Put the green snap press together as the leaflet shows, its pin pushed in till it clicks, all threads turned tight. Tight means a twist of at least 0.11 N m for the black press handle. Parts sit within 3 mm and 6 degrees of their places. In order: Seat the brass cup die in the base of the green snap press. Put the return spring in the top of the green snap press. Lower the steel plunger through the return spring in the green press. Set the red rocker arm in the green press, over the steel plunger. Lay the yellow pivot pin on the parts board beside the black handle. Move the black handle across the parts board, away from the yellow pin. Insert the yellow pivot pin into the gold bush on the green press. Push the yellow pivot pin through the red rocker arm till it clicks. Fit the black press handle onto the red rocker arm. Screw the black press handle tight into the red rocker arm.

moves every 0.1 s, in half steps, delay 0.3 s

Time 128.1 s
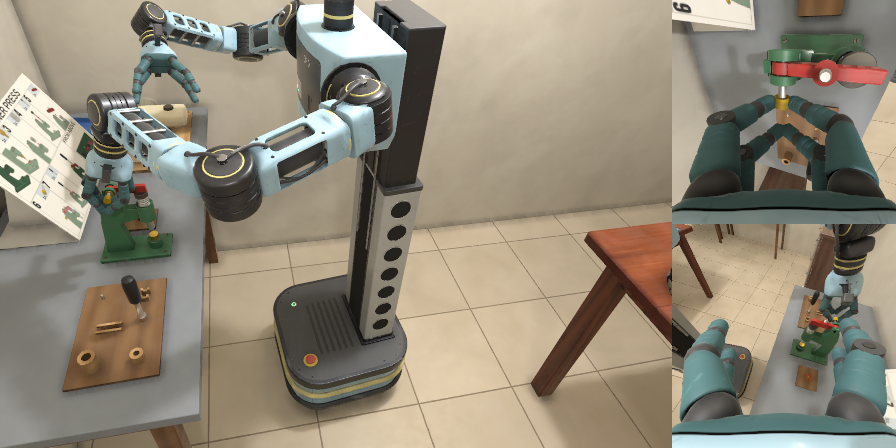C541 R406618495533546418411485456112t519434631i519566631m481566631r481434631e440621590 L386651433469595496593531520009t518510630i519485630m481494630r481504631e463602390

L500498500t500493497i500512495m500511494r500489494
L500498500498502499500t500501500i500499500m500499500r500501500
L500498500t500503500i500497500m500497500r500503500
Lt500505500i500495500m500494500r500506500
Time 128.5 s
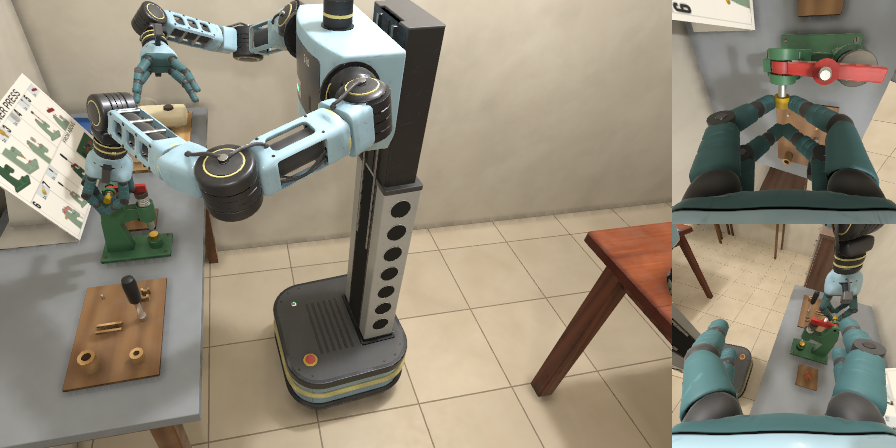C541 R406618496532546417411485457112t519434631i519566631m481566631r481434631e440621590 L386651433469595496593531520009t518510630i519485630m481494630r481504631e464602389

Lt500507500i500493500m500491500r500511500
Lt501507500i500496500m500492500r500510500
Lt501502500i500501500
Lt500501500m500496500r500505500
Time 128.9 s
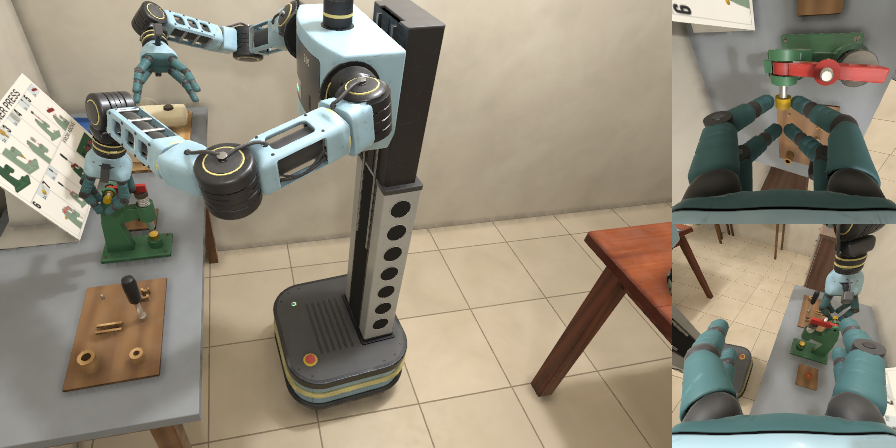C541 R406618496533546417411485457112t519434631i519566631m481566631r481434631e440621590 L385651433470595495593531518017t518515630i519481630m481489631r481509631e464602390

Lm500497500
L503498497t500500501
L504498489i500500501
L506498479t500496500i500504500m500504500r500495500
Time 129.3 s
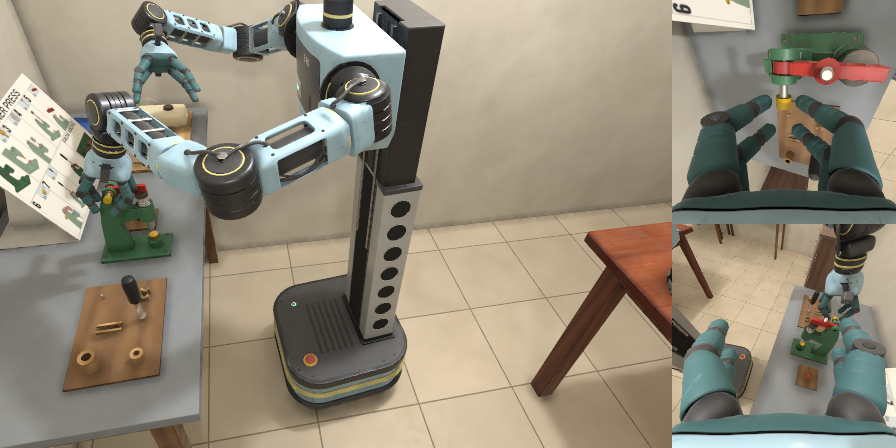C541 R406618496533546417411485457112t519434631i519566631m481566631r481434631e440621590 L385651433470595495593531519023t519519630i519480631m481482631r481518631e464602390

L507500477t500495500i500504500
L508500479t500495500i500505500m500504500r500495500
L505500487t500496500i500504500m500504500r500497500
Lt500493498i500510497m500511497r500489496
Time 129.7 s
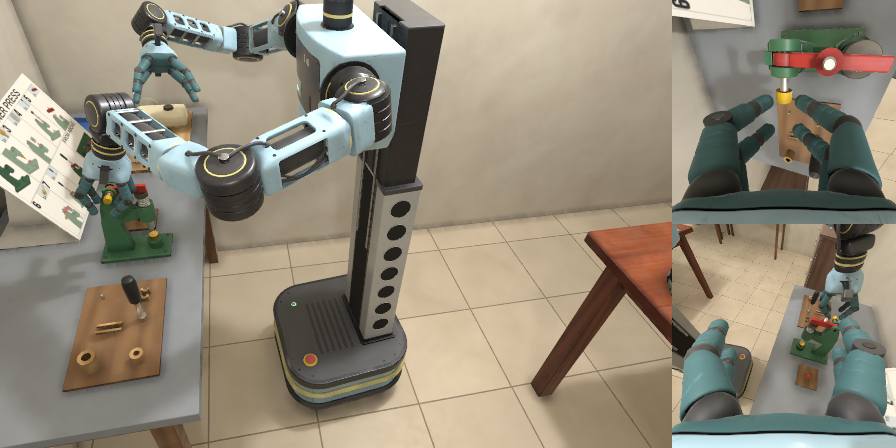C541 R406618496533546417411485457112t519434631i519566631m481566631r481434631e440621590 L386651431470595495593531519019t519518631i519482631m481483631r481517631e464602389

Lt500499500i500502500m500502500r500499500
L503498499t500493497i500511496m500511496r500488495
Lt500497501i500501502m500502502r500499502
Li500501502r500499502
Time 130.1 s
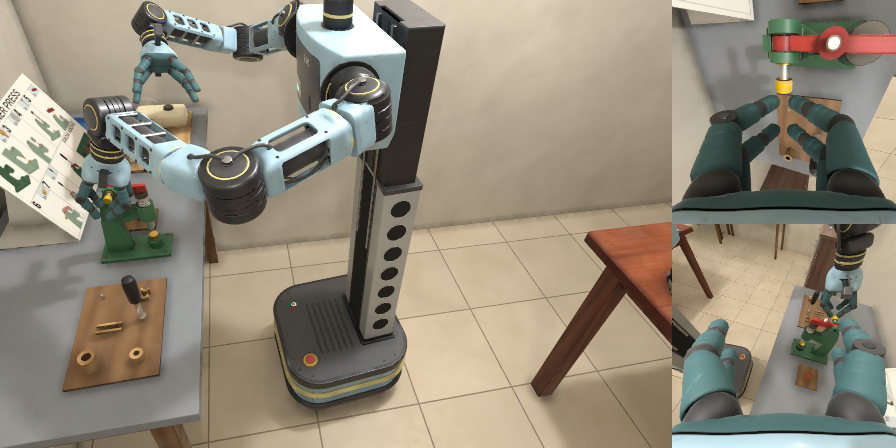C541 R406618496533546417411485457112t519434631i519566631m481566631r481434631e440621590 L386651429470595495593531519005t519511630i519490630m481490630r481509630e466602387

Lt500499502i500501502m500502502r500499502
Lt500496500i500504500m500504500r500497500
L502500507t500490496i500514493m500515493r500485493
L500500513t500480488i500529481m500530480r500470481
